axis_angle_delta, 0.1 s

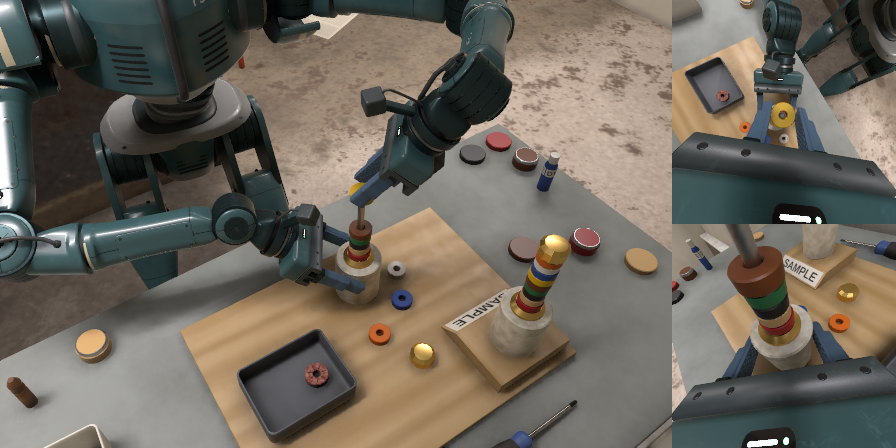R 448 167 70, 34 78 -53, 92 -40 1, 71. L 451 172 247, -31 -47 -82, -84 55 1, 33. Base. Camera 932 -81 784, -60 27 -75, 40 92 0

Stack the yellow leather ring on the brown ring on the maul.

right position: 0.0 0.0 0.0; rotation: -0.85 -0.45 -0.27 0.1; gripper: 6.2
left position: 0.0 0.0 -0.5; gripper: 0.1
base: 0.0 0.0 0.0
